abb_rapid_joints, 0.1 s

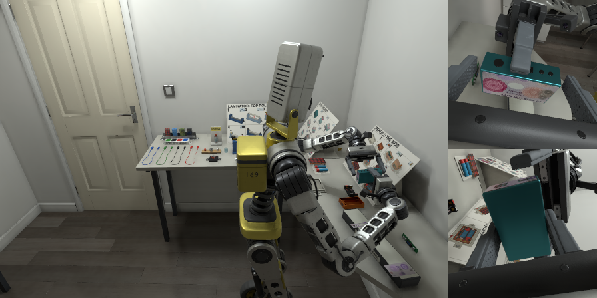R joints 28 15 -30 95 105 -59 20, 435 59 242, 0 100 0, -9 0 100, 54. L joints 35 37 -25 108 -80 75 -50, 428 69 259, 3 -90 -43, -100 0 -8, 108. Torso joints 469. Base. Camera -112 -899 868, -6 89 -45, 100 4 -4
T_ROB_R: MoveAbsJ [27.7,15.4,-30.5,95.4,104.9,-59.1,19.6], vmax, fine, tool0;
T_ROB_R: g_MoveTo 53.6;
T_ROB_L: MoveAbsJ [35.1,36.5,-24.7,107.9,-79.9,74.9,-50.1], vmax, fine, tool0;
T_ROB_L: g_MoveTo 108.4;
Set_torso [469.2];
Set_base [0.0,0.0,0.0];

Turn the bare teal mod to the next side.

T_ROB_R: MoveAbsJ [27.7,15.4,-30.4,95.4,104.9,-59.1,19.6], vmax, fine, tool0;
T_ROB_R: g_MoveTo 13.8;
T_ROB_L: MoveAbsJ [35.1,36.2,-25.0,107.9,-80.3,74.6,-50.1], vmax, fine, tool0;
